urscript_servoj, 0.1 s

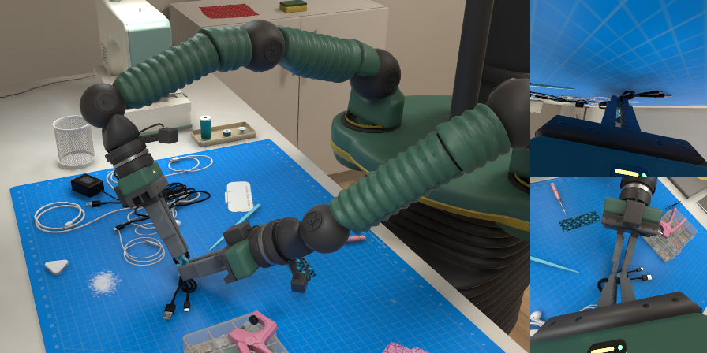R joints 12 63 4 42 27 87 29, 629 -164 63, -10 54 -84, 70 64 33, 10. L joints 14 62 44 90 67 16 -137, 624 -140 30, 35 -79 -50, 93 34 12, 10. Torso joints 478. Camera 1166 574 675, -63 -62 -47, -71 71 0
servoj([0.2044, 1.0938, 0.0718, 0.7364, 0.4781, 1.5264, 0.5051]) # right
rq_move(231) # right
servoj([0.2458, 1.0830, 0.7707, 1.5647, 1.1764, 0.2785, -2.3962]) # left
rq_move(231) # left
set_torso([0.478])

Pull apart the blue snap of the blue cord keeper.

servoj([0.2034, 1.0908, 0.0715, 0.7379, 0.4777, 1.5269, 0.5070]) # right
rq_move(243) # right
servoj([0.2456, 1.0833, 0.7679, 1.5644, 1.1758, 0.2776, -2.3945]) # left
rq_move(241) # left
